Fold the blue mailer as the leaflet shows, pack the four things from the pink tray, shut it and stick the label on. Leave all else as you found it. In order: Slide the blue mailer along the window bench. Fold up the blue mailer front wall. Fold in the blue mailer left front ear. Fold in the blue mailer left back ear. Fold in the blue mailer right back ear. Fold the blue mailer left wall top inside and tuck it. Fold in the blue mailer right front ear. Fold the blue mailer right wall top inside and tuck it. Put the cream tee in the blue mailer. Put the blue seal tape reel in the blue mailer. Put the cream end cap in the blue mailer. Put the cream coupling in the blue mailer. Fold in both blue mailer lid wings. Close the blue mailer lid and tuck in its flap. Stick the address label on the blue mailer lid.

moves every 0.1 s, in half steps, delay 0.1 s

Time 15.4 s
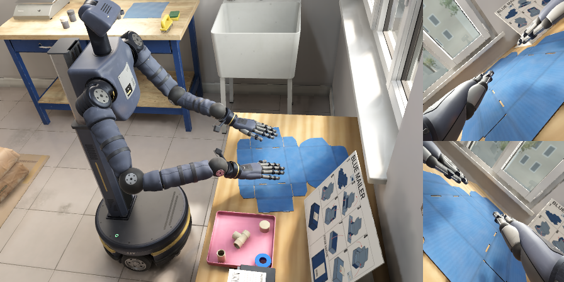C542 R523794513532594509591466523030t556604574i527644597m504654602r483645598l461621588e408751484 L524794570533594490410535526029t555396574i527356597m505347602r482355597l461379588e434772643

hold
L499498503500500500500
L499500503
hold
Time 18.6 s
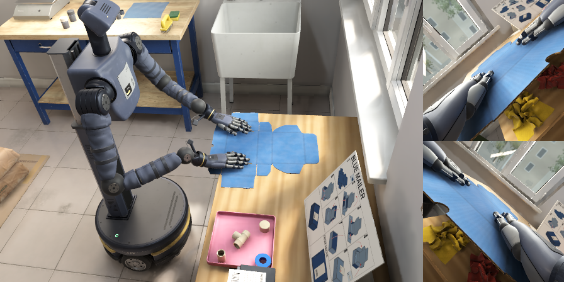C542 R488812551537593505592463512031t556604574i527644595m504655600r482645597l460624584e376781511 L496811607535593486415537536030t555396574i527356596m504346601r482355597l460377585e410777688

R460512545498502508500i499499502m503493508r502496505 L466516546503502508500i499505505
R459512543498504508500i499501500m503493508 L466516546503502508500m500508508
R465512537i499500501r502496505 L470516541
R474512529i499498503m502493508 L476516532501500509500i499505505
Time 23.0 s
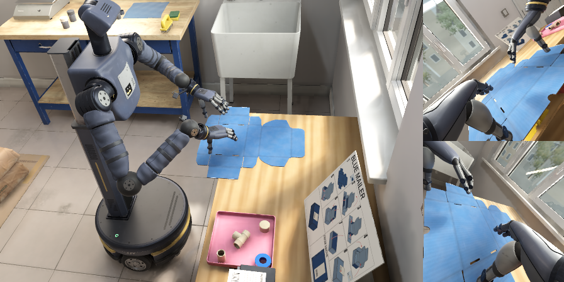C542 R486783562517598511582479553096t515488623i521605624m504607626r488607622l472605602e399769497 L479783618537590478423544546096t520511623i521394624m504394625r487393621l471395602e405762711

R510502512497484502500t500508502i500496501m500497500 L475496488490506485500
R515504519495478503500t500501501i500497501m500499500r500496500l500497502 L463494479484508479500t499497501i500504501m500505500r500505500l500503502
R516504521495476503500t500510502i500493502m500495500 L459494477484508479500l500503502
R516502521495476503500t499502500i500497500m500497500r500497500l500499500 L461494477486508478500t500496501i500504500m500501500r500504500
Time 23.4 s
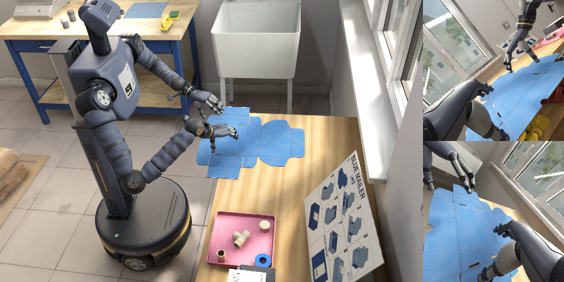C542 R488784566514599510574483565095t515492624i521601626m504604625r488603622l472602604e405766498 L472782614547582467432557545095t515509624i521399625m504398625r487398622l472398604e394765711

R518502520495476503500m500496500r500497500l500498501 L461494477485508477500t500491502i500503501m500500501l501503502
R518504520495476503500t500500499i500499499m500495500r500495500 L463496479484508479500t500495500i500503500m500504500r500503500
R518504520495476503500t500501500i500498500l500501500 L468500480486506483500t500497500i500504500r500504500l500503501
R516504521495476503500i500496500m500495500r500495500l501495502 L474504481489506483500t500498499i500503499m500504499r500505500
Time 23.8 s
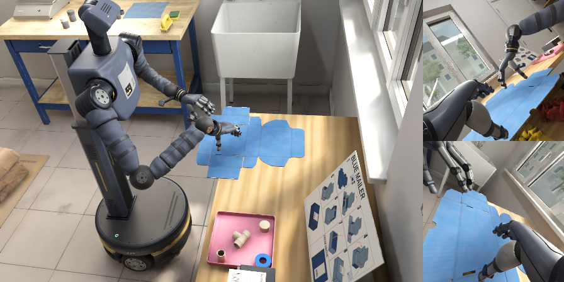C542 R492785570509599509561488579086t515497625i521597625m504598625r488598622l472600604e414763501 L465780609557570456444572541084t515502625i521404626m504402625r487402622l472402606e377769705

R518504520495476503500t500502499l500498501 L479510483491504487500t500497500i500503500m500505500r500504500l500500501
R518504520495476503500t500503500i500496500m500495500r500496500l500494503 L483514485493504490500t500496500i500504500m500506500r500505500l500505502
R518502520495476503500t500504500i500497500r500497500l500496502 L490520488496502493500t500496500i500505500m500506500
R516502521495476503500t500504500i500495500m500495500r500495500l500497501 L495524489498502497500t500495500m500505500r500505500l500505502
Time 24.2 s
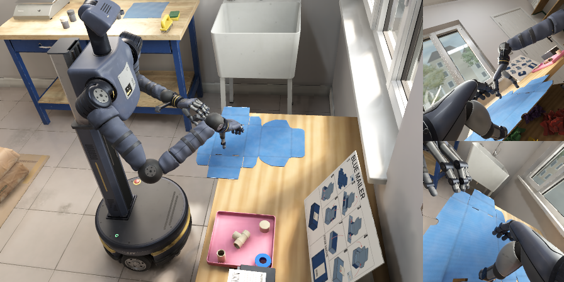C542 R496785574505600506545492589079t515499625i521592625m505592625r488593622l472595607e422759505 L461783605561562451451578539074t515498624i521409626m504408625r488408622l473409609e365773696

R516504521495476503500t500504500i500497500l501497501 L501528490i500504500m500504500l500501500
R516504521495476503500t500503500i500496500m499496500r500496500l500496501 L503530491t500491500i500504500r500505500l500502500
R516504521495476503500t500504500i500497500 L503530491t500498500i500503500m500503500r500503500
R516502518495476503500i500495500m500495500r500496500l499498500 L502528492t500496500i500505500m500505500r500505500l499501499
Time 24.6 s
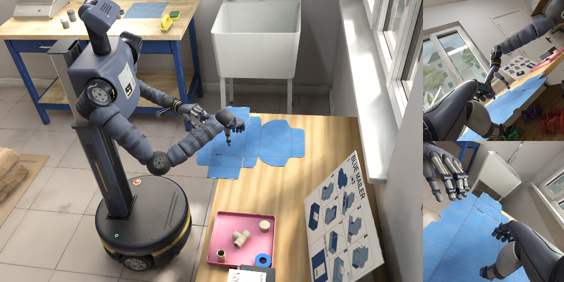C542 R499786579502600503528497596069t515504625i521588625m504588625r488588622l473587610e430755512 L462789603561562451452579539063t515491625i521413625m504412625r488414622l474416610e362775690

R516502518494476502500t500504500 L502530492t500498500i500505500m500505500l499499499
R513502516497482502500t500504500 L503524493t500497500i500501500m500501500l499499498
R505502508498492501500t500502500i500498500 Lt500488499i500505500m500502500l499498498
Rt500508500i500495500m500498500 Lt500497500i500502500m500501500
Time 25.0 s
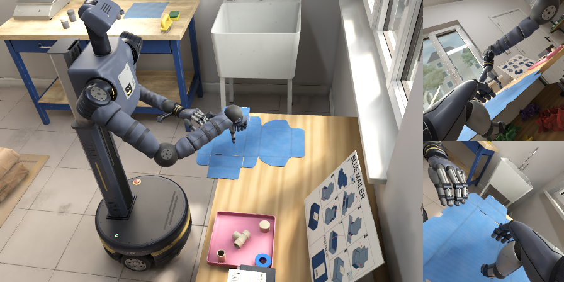C542 R502787581500600500516500599061t515508625i521584625m504584625r488585622l473584611e435752517 L462794602561562451452579539054t515486624i521417625m504416625r488417622l473417610e361776686

Rt500501500i500499500m500499500 Lt500492499i500506500m500504500
R500500500500500500500i500502500m500501500 Lt500506500i500498500m500501500
R500500500m500501500 L500500500
R498504501 L501502502t500503500i501500500m500502500r500503500l500502500
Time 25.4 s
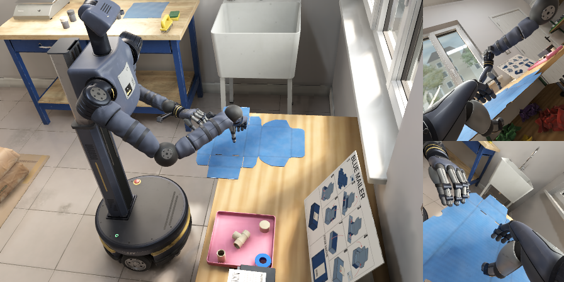C542 R502787581500600500515500599059t515510625i521584625m504584625r488585622l473584611e435752517 L462794602561562451452579539052t515486624i521419626m504418625r488417622l472416609e361776686

R495514503 L502504503i500502500
R492526505 L505506504t500499500i500501500m500501500r500505500l500505500
R491534508500502500500 L505508504t500492500i500503500m500501500
R494538506 L505508504t500497500i500504500m500503500r500503500l500504500
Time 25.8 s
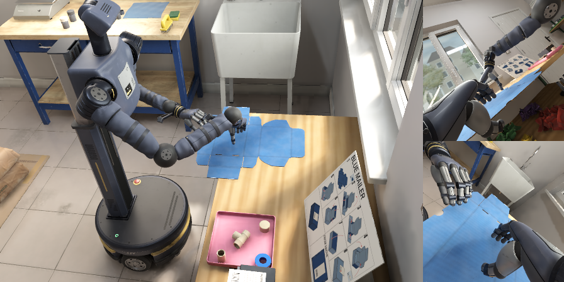C542 R500792583500600500516500599060t515509625i521584625m504584625r488585622l473584611e433754518 L463795602561562451452579539049t515484624i521421626m504420625r488422622l472420609e361777686

R497536502 L505506504t500496500i500505500m500505500r500504500l500503500
R500526500 L505506504t500497500i500505500m500505500r500505500l500505500
R499526498 L506506506i500505500m500505500r500505500
Rm500502500 L509506503500502500500t500497500i500505500m500505500r500505500l500504500
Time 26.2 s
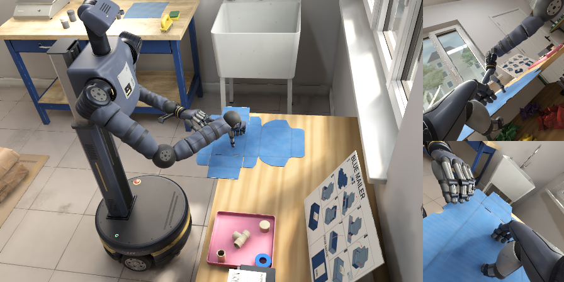C542 R500795583501600500516500599060t515508624i521583625m504583625r488585622l473584611e433756518 L463796603561562451452579539038t515480624i521427626m504426625r488427622l472426609e362777686

R499528496 L513506501t500497500m500504500
Rt500502500i500502500 L514500500t500499500m499500500
Rm499502501 L516494499t500491499i500506499m500502500
Ri500503500 L516486499t500499500i500502500m500501500
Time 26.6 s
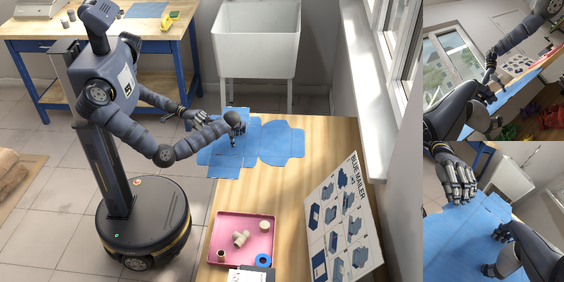C542 R500795583501600500516500599061t515508624i521583625m504584625r488585622l473584611e433756519 L466796603561562450453579539030t515476624i521432625m504429625r488430622l472428609e365777687

Rm499502501 L512476500498498501500t500493499i500504499m500503500
Rt500503500 L509468499t499502500i500497500m500501500
L511464498500498500500t499500500
Ri500503501 L515462497500498500500t499500500m500499500
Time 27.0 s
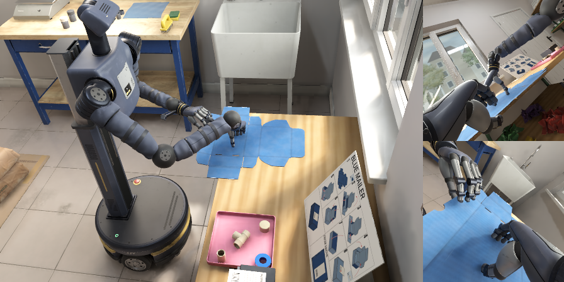C542 R500795583501600500516500599061t515508624i521583625m504584625r488585622l473584611e433756518 L467790603561562451452579539033t516480625i521432625m504432625r488430622l472428609e369777690

L518464498500498500500t499495500e536498522
Ri500504500m500502501 L522468497500496500500t499492499e540498522
Rt500503500i500504500 L528470499t499490499e540500514
Rm500502501 L534474497499496498500t498488498e534504501
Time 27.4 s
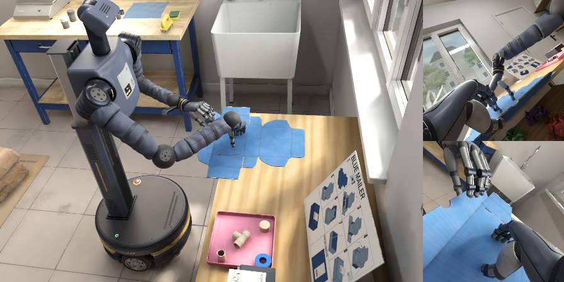C542 R500795583501600501516499599061t515509624i521584625m504585625r488585622l473584611e433756518 L471783603563561452451579537037t516483625i521431625m504431625r488430622l472428609e376777694

Rt499503501 L536480496497496495500t498487498e526510488
L537486495496496493500t498487498
Ri501503500 L542492494496494493500t499488498
L543498493497494495500t499489498
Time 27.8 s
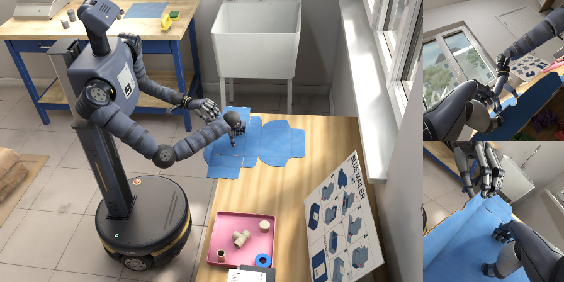C542 R500795583501600500517500599061t515509625i521585625m504585625r488585622l473584611e433756518 L478779602567557452453582533032t515477625i521431625m504431625r488430622l472428609e380779690

R498528497 L542506494497494495500t499489498
L542512494496494493500
L542518494496494493500
Ri500501500 L538524497497494495500t499494499
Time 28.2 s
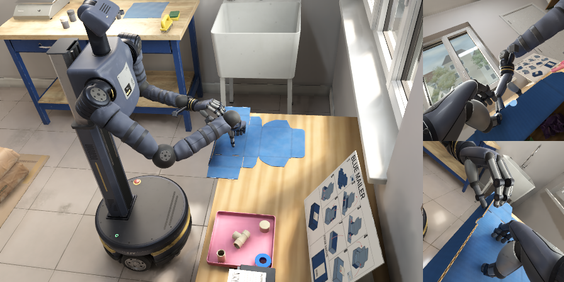C542 R500795583501600500517500599061t515509625i521586625m504584625r488585622l473584611e433756518 L486780601571553454455585529026t515472624i521431625m504431625r488430622l472428609e380783680

L534526497497494495500t499495499
Rt500502500m500501501 L524524496498496497500t499499500
Rt500506500i500497500m500499500 L512514500t498501500
Rt500507500i500496500m500498500 L496496505501502502500t499502500
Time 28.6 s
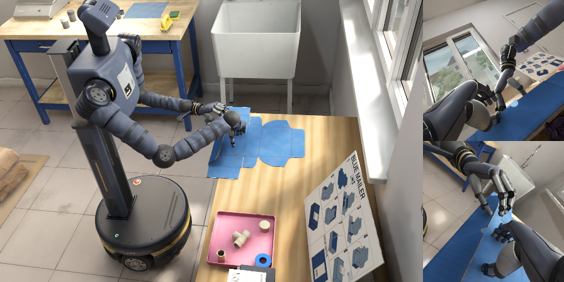C542 R500795583501600500517500599061t515509625i521586625m503584625r488585622l473584611e433756518 L490783600574550455457587526023t515469623i521431625m504431625r488430622l472428609e379785672

L480474510504504507500t498504501
L464464518508506512500t498505501
Rt500506500 L450468530509510518500t498505501
L444478539510512522500
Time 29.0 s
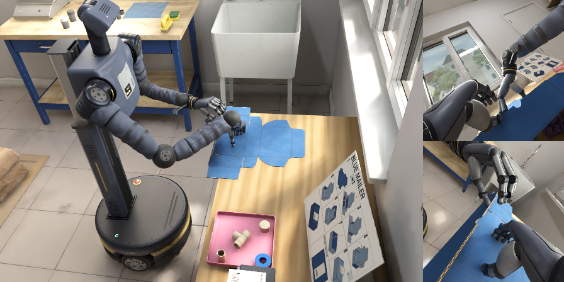C542 R500795583501600500516500599061t515509625i521585625m503584625r488585622l473584611e433756518 L482776604567558454452582532028t514474624i521431625m504431625r488430622l472428609e384778693

L443490544512514526500t499503500
L451502549511516531500t501497500r500502500l500503500
Rt500506500 L463514553510516534500t502492499i500503500m500501500
Rt500505500i500498500m501499500 L473522554512516537500t501495500i500504500m500505500r500504500l500505500
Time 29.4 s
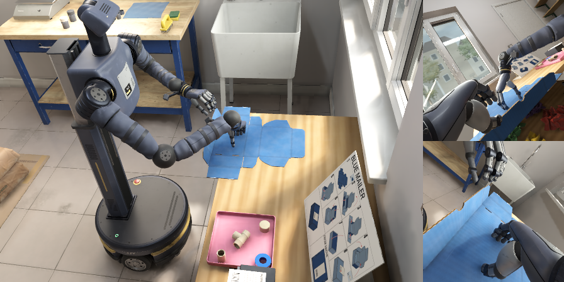C542 R500795583501600500516500599061t515508625i521585625m503584625r488585622l473584611e433756519 L469776615548574453440567544026t514472624i521431625m504431625r488432622l472430609e391758718

L478528555512516540500i500504500
L484532556509516539500t500498500i500504500m500505500r500505500l500505500
L488534555510514537500t500497500i500504500m500505500r500505500l500505500
Rt500504500 L497536550509510528500t500497500i500504500
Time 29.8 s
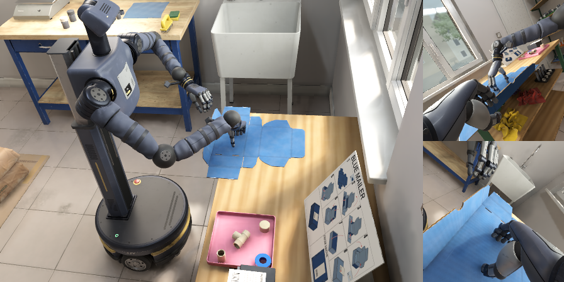C542 R500795583501600500516500599061t515508624i521585625m504583625r488585622l473585611e433756518 L464783627519587455430544556016t515469624i521437625m504437625r488437622l472436609e402732731

L510544541505506516500t501494498i500503499m500501499
L512538526t500499500i500502500m500501500
Rt500503500m500500501 L508520512499500503500t500495499i500502500m500502500
Lt501490497i500505499m500504499
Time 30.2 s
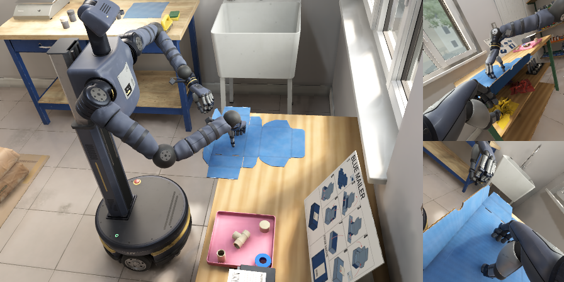C542 R500795584501600500516500599061t515508624i521585625m504583625r488585622l473585611e433756519 L465790633512589457429538559010t515465624i521440625m504440625r488439622l472438609e404726732

Ri500499500 Lt500502500i500499500m500499500
Rt500503500m500501500l500502499 Lt500505502i500498501m500499501
Rl500502499
L503502498
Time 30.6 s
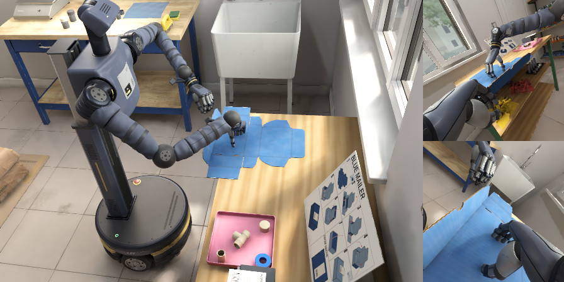C542 R500795584501600500516500599062t515508624i521585625m504583625r488585622l473583611e433756519 L464790633512589457428538559011t515466624i521440626m504440625r488439622l472438609e404726732

L505502497t500501500
L506504498
hold
L504502499
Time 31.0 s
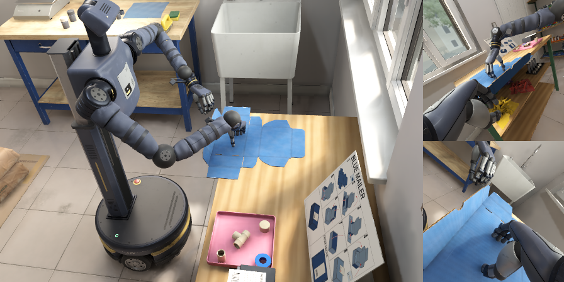C542 R500795583501600500516500599062t515508624i521585625m504583625r488585622l474583611e433756519 L465790633512589457428538559012t515467624i521440626m504440626r488439622l472438609e404727732

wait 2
Rt500502501
Le489512498
Le481522496
Le479524497
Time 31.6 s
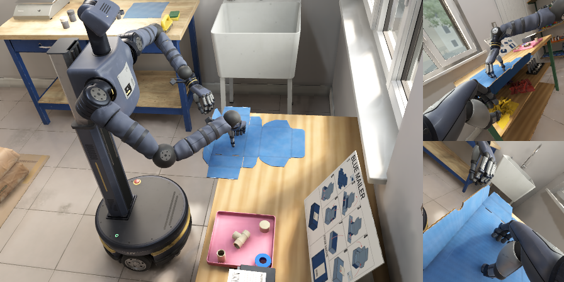C542 R500795584501600500516500599061t515508625i521585625m504583625r488585622l474583611e433755519 L465790633512589457428538559012t515467624i521440626m504440626r488439622l472438609e402729731

Rt500505500i500498501 Le478526495
Rt500506500i500497501m500500501 Le477528494
Le473534491
Le468540487
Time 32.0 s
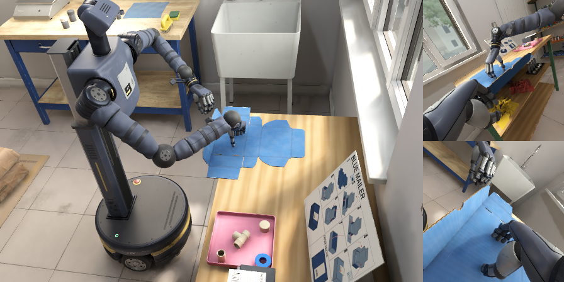C542 R500795583501600500516500599061t515509624i521585625m504584625r488585622l474583611e433756519 L465790633511589457428538559012t515467624i521440626m504440626r488439622l472438609e397735730

Le465544482
Rt500505500
hold
Le496506498
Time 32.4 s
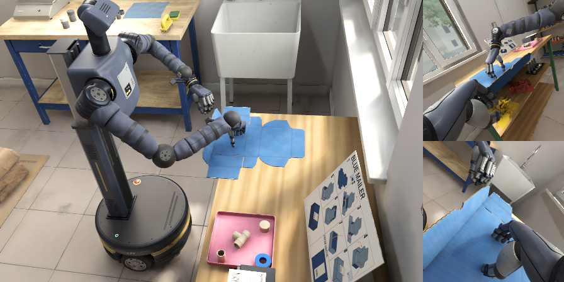C542 R500795583501600500516499599061t515508624i521585626m504583625r488585622l474583611e433756518 L465790633512589457428538559012t515467624i521440626m504440626r488439622l472438609e392741728

Rt500504500
Ri500498500
L511502498
Rt500504500 L528506496
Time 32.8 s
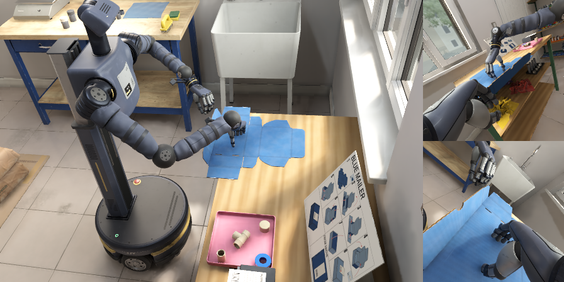C542 R500795583501600500516499599061t515508624i521585625m504583625r488585622l474583611e433756518 L465790633512589457428538559012t515467624i521440626m504440626r488439622l472438609e392742728

Rt500503500 L542506499500502500500
Ri500499500m500501500 L549500506501504502500
L550492511499506503500
L549486506499506503500
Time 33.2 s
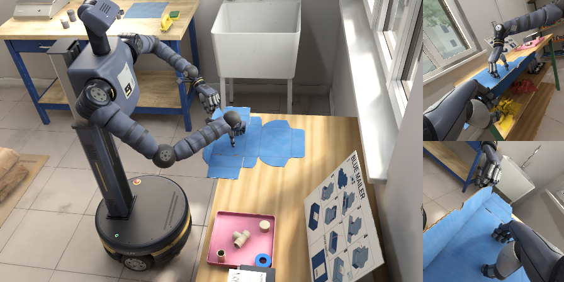C542 R500795583501600500516499599061t515508624i521585625m504583625r488585622l474583611e433756518 L474790634510589456430537561012t515467624i521440626m504441625r488439622l472438609e401741727

Rt500502500 L551484498499504503500m500499500
L549484487501504504500
L546484479501506504500m500498500
L542484473498506504500
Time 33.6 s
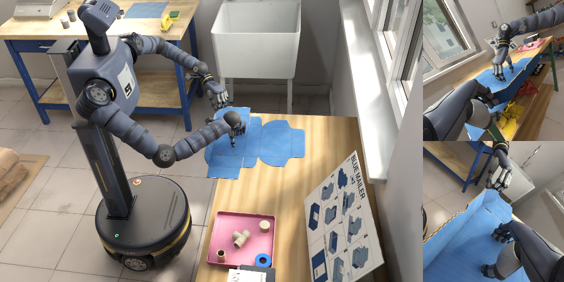C542 R500795583501600501516499599061t515508624i521585625m504583625r488585622l474583611e433756518 L484786631505590456431535564011t515467624i521440626m504441625r488439622l472438609e409745723

L538486466498506504500
L532488460501508504500
L525490458502510506500
L518494455500512507500
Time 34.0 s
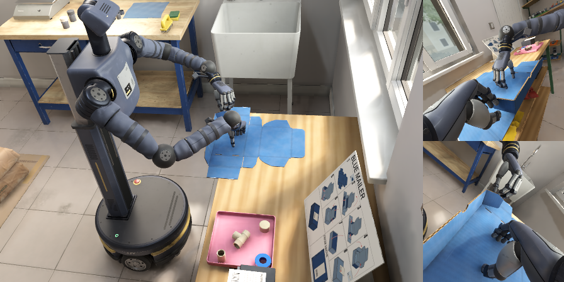C542 R500795583501600501516499599061t515508624i521585625m504583625r488585622l474583611e433756518 L490783623500590455434533568011t515467624i521441625m504439625r488439622l472438609e418751716

L509498451500512507500i500498500
L499502451502512506500
L491506453503514508500i500497500
L482508457501514509500m500501500
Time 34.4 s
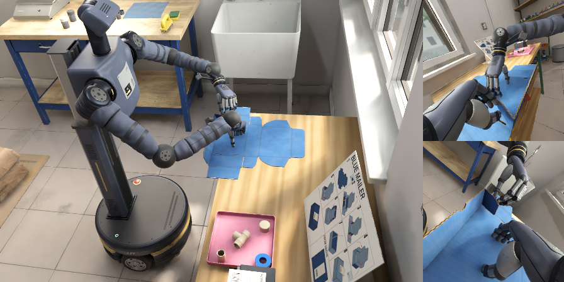C542 R500795583501600501516499599061t515508624i521585625m504583625r488585622l474583611e433756518 L489782613490590457440529574012t515467624i521440625m504439625r488439622l472438609e425754708

L482506464503514508500i501498501
L494500476507510503500
L513486487514508496500t500503500i500497500m500497500r500497500l500496500
L533462493523508487500t500504500i500498500m500496500
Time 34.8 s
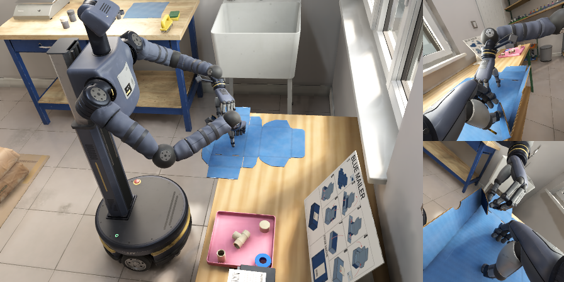C542 R500795583501600501516499599061t515508624i521585625m504583625r488585622l474583611e433756518 L487781608486592463446524581014t515468624i521438626m504439625r488439622l472437609e430755704

R498518494 L551448498531508482500t500507500i500496500m500494500r500495500l501494500
R498502494 L558452505530510480500i500497500r500496500
R497486495498506501500 L561464520524516482500t501505500i500495500m500495500r500495500l500495500
R494478494499518498500t500499500i500499500m500501500l500500499 L561478542518522484500t500502500r500496500
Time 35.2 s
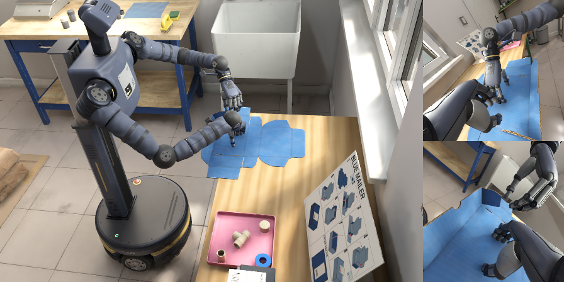C542 R500794583500600500518500598060t515510624i521584625m504584625r488585622l474583611e432756517 L499772610497599484456513589026t515474624i521433626m504433625r488433622l473430609e442747699

R491478494501530497500t500498500i500502500m500502500r500502500l499506498 L559490557510526486500t500504500i500495500m500495500r500495500l500495500
R490490492501540497500t500497500i500503500m500503500l499508498 L558502563501528487500t500503500
R490496492499544496500t500496500i500504500m500504500r500504500l498509498 L554512558491524487500t500505500i500496500m500495500r500495500l500495500
R490500492499544496500l499506498 L547516546482518483500l500497500
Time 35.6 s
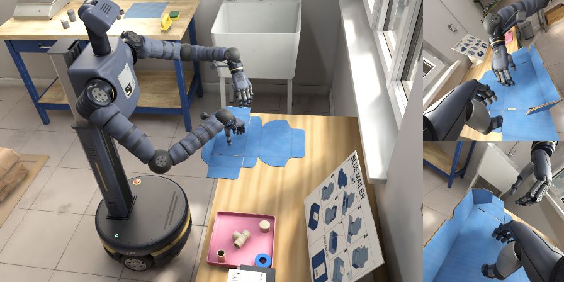C542 R498791581502600499544499590066t515507624i521587625m504587625r488588622l473588609e427759512 L512772622504599485475516596036t515478624i521428626m504428625r488427622l473425609e445744698

R490500492501544497500 L541516533474514479500t500505500i500495500m500496500r500495500l500496500
R489500490501546497500 L534516523469510477500m500497500l500497500
R489500490499546496500t500498500i500502500m500502500r500502500l500504499 L531518515463506476500t500505500i500495500m500495500r500495500l500495500
R489500490499546496500 L530520514460504476500r500497500
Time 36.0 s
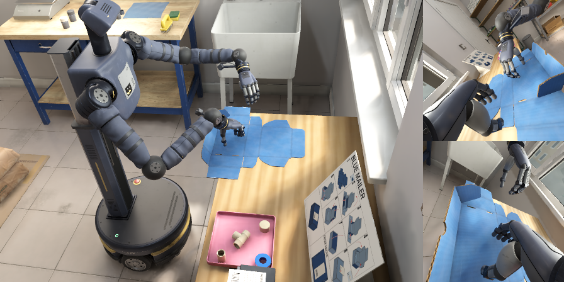C542 R496791579505600498572498569070t515505624i521589625m504589625r488590622l473589609e420764511 L521775627517591461487541590046t515483624i521423626m504423625r488422622l472420609e441750697

R490500492499546496500t500497500i500503500m500503500r500503500l499506498 L530520514460504476500t500505500i500495500m500495500r500495500l500496500
R490500492501544497500 L532520513463504476500t500505500i500495500m500496500r500496500l500496500
R490502492501544497500 L530524509466506477500m500497500
R492504491498542497500 L524532501472504482500r500498500
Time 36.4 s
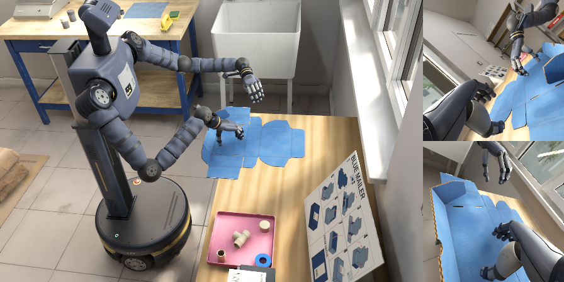C542 R494791577507600497591495541075t515502624i521592625m504592625r488593622l472594607e415769514 L528778629529572437500566575057t515489624i521417626m504417625r488417622l472415609e440758688

R493508493498532497500 L518540491481502489500
R494514499499518498500 L511546483491502494500
R496518501498506494500 L505542482
R496512501496502483500 L501524490502500499500
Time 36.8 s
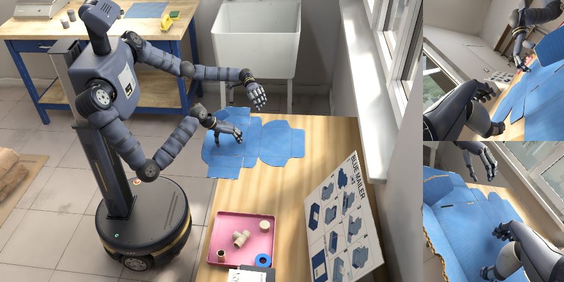C542 R493794576509599494596493526075t515502624i521592625m504592625r488593622l472594607e412772516 L531787626532564430504573568058t515490624i521417626m504417625r488416622l472415609e444759679

R493504500495500474500 L499506496
R491500501495500470500
R489504502496500472500t501500500e466512484 L499500496
R491504501496498476500 L499500484
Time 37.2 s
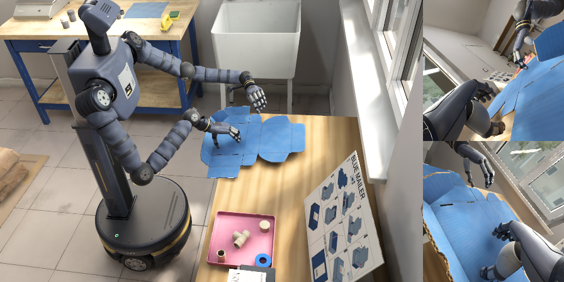C542 R492794576529595491593474526075t514502624i521592625m504592625r488593622l472594607e406775514 L531788625532564430504573569058t515490624i521417626m504417625r488416622l472415609e444760679

R494504499497498481500 L496500472
R497504499t501499501 L493500464
R500502500500500500500 L493500464t500499500i500501500m500501500r500501500l500501500
R503502501499500510500 L495500470
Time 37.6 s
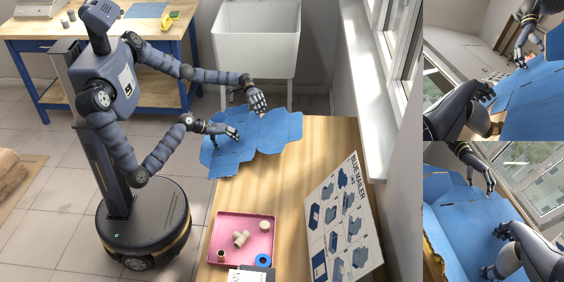C542 R491794576536593490591468527076t515502625i521592625m504592625r488593622l472594607e403776513 L530788618532564430504573569058t515490624i521417626m504417625r488416622l472415609e442762677

R507502500499500520500 L498500482
R509502499501502531500 L499500491
R509500499501502535500 L501500497501500504500
R509500499502500532500t500497499 L503500498502500511500t501499500e507490507
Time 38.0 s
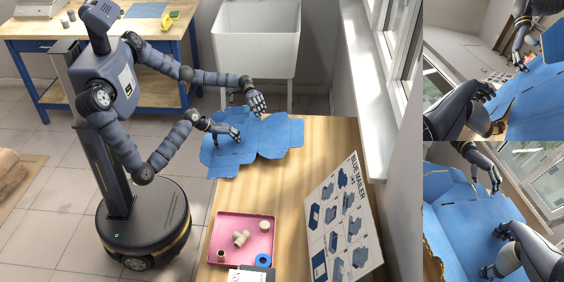C542 R492794576516598490596487526077t515501625i521592625m504592625r488593622l472594607e410773516 L529788615531565430504572569056t515489624i521417626m504418625r488417622l472416609e442762676

R509500499502500529500t500502500i500498500m500499500 L506498498504500514500
R506502498501500528500t500508500i500495500m500497500 L507498500506500517500
R504506499501500523500t500501500i500501500m500500501 L506498498505500518500
R503514501499500517500m500501500 L506498498505500518500
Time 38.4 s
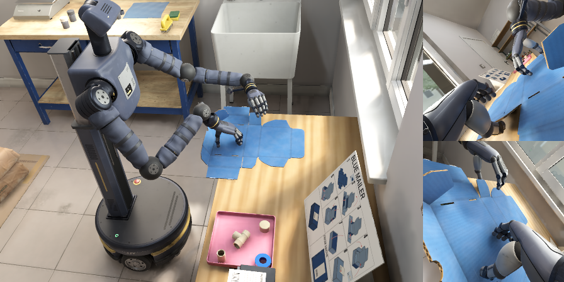C542 R493794576496600491596506526071t515505625i521590625m504591625r488593622l472594607e418770519 L530788615523570433495570571056t515489624i521417626m504418625r488417622l472416609e445759677

R500520500 L503498498505500516500
R499522498i501504500 Lt500499500
Ri502504500
R499522498497500507500i502505500 L504504499
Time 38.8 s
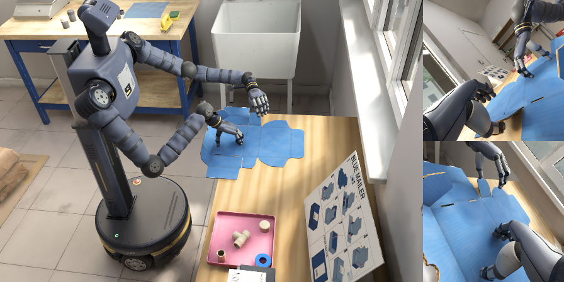C542 R493794577495600492596507526075t515501625i520590625m504592625r488593622l472594607e418770520 L530788615518573434490568573056t515489624i521417626m504418625r488417622l472416609e447758676

hold
Ri503506500
L501496494501500502500
R499522498i503507500 L499482484504500502500
